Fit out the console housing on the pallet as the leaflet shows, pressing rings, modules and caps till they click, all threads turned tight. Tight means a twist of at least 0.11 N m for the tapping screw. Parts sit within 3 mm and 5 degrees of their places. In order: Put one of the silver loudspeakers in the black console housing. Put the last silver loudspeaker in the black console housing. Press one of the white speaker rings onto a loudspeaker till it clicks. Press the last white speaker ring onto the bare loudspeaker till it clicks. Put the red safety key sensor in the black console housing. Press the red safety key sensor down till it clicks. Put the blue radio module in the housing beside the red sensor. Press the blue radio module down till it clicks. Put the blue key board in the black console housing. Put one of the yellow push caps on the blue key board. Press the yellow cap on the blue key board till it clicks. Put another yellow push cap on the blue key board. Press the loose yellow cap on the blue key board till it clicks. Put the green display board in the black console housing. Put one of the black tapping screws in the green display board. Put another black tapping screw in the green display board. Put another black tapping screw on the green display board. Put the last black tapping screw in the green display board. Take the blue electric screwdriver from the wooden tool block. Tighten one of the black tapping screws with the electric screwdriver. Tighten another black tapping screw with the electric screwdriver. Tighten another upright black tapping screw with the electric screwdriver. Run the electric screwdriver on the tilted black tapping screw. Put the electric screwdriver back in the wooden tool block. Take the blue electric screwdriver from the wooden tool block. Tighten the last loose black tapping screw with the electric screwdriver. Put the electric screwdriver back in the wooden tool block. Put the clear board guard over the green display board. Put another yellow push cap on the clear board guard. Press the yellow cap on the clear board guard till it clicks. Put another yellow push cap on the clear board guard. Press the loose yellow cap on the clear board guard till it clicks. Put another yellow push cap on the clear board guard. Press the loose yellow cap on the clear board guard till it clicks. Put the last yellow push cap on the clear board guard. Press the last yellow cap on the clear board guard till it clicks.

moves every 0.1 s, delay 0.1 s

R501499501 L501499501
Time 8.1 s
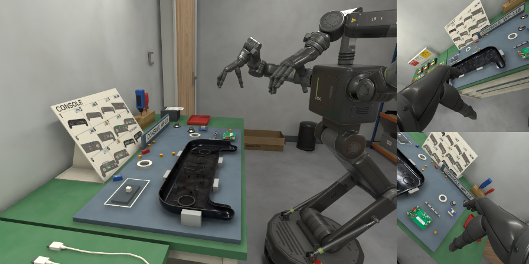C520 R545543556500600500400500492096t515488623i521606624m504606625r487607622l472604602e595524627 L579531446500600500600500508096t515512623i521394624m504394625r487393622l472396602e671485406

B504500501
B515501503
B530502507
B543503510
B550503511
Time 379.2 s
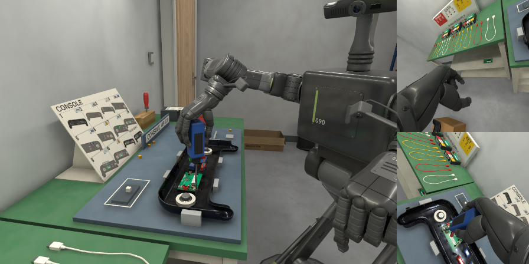C520 R502563404500600501406501466036t515521624i520571626m504572625r487572619l472568609e517520491 L563568318500600500591500542025t515480625i515426626m506456574r490460566l479461559e659505304

hold
hold
hold
hold
hold
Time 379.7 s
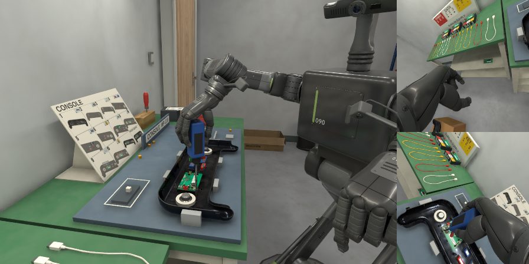C520 R502563404500600501406501466036t515521624i520571626m504572625r487572619l472568609e517520491 L563568318500600500591500542025t515480625i515426626m506456574r490460566l479461559e659505304

hold
hold
hold
hold
hold
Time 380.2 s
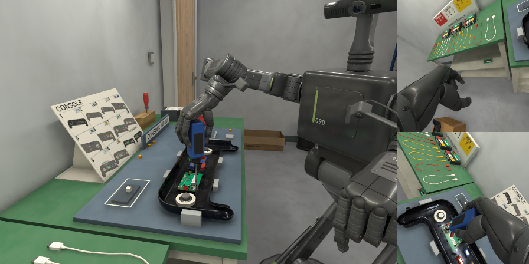C520 R502563404500600501406501466036t515521624i520571626m504572625r487572619l472568609e517520491 L563568318500600500591500542025t515480625i515426626m506456574r490460566l479461559e659505304

hold
hold
hold
hold
hold
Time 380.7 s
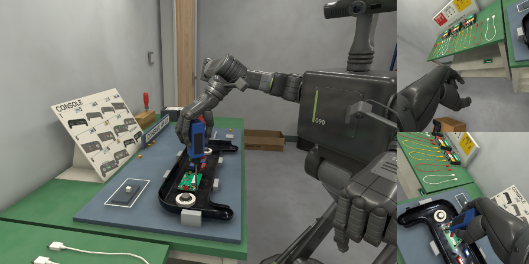C520 R502563404500600501406501466036t515521624i520571626m504572625r487572619l472568609e517520491 L563568318500600500591500542025t515480625i515426626m506456574r490460566l479461559e659505304

hold
hold
hold
hold
hold
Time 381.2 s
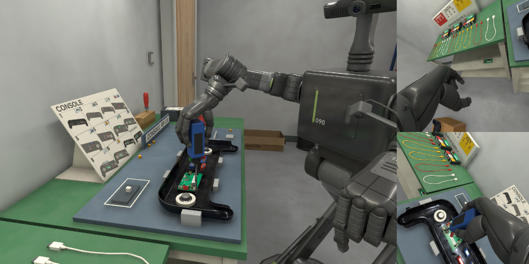C520 R502563404500600501406501466036t515521624i520571626m504572625r487572619l472568609e517520491 L563568318500600500591500542025t515480625i515426626m506456574r490460566l479461559e659505304

hold
hold
hold
hold
hold
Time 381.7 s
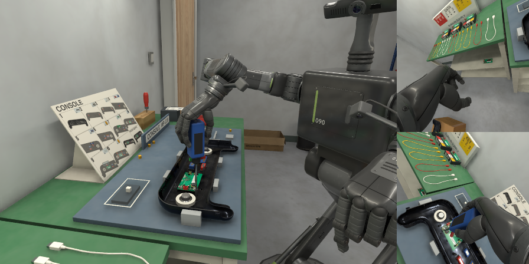C520 R502563404500600501406501466036t515521624i520571626m504572625r487572619l472568609e517520491 L563568318500600500591500542025t515480625i515426626m506456574r490460566l479461559e659505304

hold
hold
hold
hold
hold
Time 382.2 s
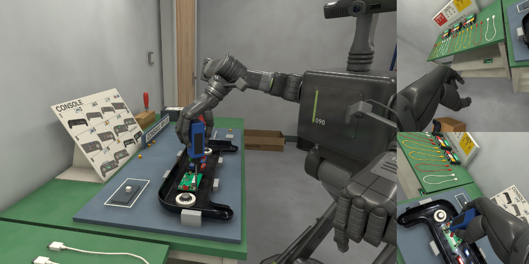C520 R502563404500600501406501466036t515521624i520571626m504572625r487572619l472568609e517520491 L563568318500600500591500542025t515480625i515426626m506456574r490460566l479461559e659505304

hold
hold
hold
hold
hold
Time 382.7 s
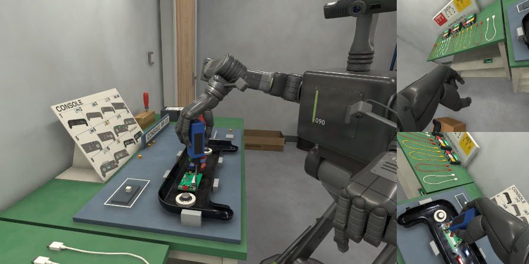C520 R502563404500600501406501466036t515521624i520571626m504572625r487572619l472568609e517520491 L563568318500600500591500542025t515480625i515426626m506456574r490460566l479461559e659505304

hold
hold
hold
hold
hold
